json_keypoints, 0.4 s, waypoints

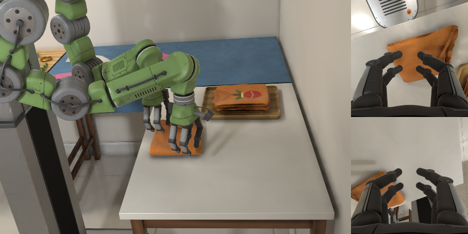R 429 -90 882, -3 0 -100, -43 -90 1, 30, tips 18 -23 147, 18 23 146, -18 23 147, -18 -23 147. L 323 67 869, 4 2 -100, 28 96 3, 31, tips 18 24 147, 18 -23 147, -18 -24 147, -18 24 147. Base. Camera 569 -1146 1562, -14 87 -48, 99 10 -9
{"right": {"points": [431.9, -90.1, 1002.3, 439.7, -67.9, 882.0, 418.0, -112.8, 882.7], "thumb": [18.4, -23.0, 146.7], "index": [18.4, 22.9, 146.5], "middle": [-18.4, 22.9, 146.6], "ring": [-18.4, -22.5, 146.6]}, "left": {"points": [317.9, 64.6, 988.8, 330.3, 91.0, 869.6, 316.0, 42.2, 868.2], "thumb": [18.0, 23.6, 147.0], "index": [18.4, -23.3, 146.7], "middle": [-18.4, -23.6, 146.7], "ring": [-18.4, 23.7, 146.6]}, "base": [0.0, 0.0, 0.000]}

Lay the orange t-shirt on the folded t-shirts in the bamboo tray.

{"right": {"points": [444.6, -116.7, 987.9, 442.7, -92.1, 867.8, 438.6, -141.9, 868.1], "thumb": [18.4, -22.4, 146.7], "index": [18.4, 23.0, 146.4], "middle": [-18.4, 23.0, 146.6], "ring": [-18.4, -21.8, 146.6]}, "left": {"points": [308.8, 8.5, 946.2, 315.1, 38.9, 827.5, 315.5, -12.1, 825.4], "thumb": [18.0, 23.7, 147.0], "middle": [-18.4, -23.7, 146.7], "ring": [-18.4, 23.8, 146.6]}, "base": [0.2, 0.0, 0.000]}
